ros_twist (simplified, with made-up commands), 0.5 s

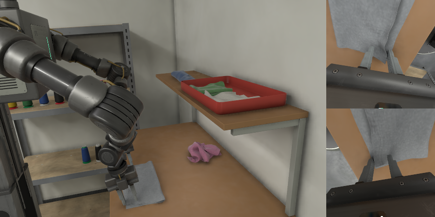R 366 -212 21, 18 0 -98, 98 -1 18, 34. L 377 34 21, 18 0 -98, -98 1 -18, 33. Base. Camera 358 -959 592, 20 93 -30, 97 -23 -7

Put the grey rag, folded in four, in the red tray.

right_twist: {linear: {x: -0.057, y: 0.001, z: 0.003}, angular: {x: 0.00, y: 0.30, z: 0.00}}
right_gripper: {position: 0.034}
left_twist: {linear: {x: -0.056, y: 0.001, z: 0.001}, angular: {x: 0.01, y: 0.30, z: 0.00}}
left_gripper: {position: 0.033}
cmd_vel: {linear: {x: 0.000, y: 0.000}, angular: {z: 0.000}}
